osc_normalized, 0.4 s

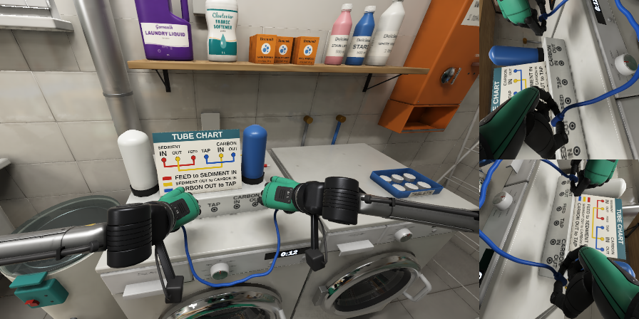R 496 -209 96, 56 -37 -74, 54 84 -1, 3, tips 17 33 106, 19 58 107, 7 45 63, -10 43 56, -22 42 51. L 496 60 93, 57 37 -73, -55 84 0, 3, tips 18 -34 106, 19 -58 107, 6 -45 63, -10 -43 56, -22 -42 51. Base. Camera 157 -19 451, 84 -19 -50, -21 -98 3

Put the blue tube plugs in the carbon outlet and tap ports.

[0.073, 0.125, -0.064, 0.007, 0.024, 0.429, 1.00, 0.000, 0.000, 0.000, 0.000, 0.000, 0.000, 0.000, 0.000, 0.000, 0.000, 0.000, 0.000, 0.000, 0.000, 0.000, 0.074, -0.302, -0.062, -0.008, 0.030, -0.439, 1.00, 0.000, 0.000, 0.000, 0.000, 0.000, 0.000, 0.000, 0.000, 0.000, 0.000, 0.000, 0.000, 0.000, 0.000, 0.000, 0.000, 0.000, 0.000]
